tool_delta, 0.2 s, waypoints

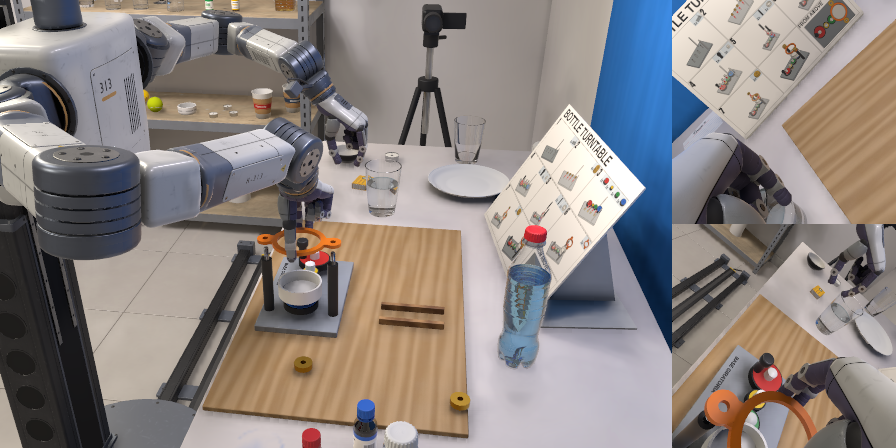R -62 525 951, 0 100 0, 15 0 99, 81, tips 16 0 124, 24 95 125, 6 96 125, -10 43 56, -22 42 51. L 24 537 1322, 0 100 0, -96 0 28, 14, tips 15 -26 124, 15 -68 126, 6 -43 74, -9 -40 66, -21 -39 59. Camera 689, 0 46 89, 100 0 0

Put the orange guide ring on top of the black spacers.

R500500502499501500485t501522500i499489501m500489500r500500500l501499501 L500500499500500500501t500499500i500500500m500500499r500500500l500500500
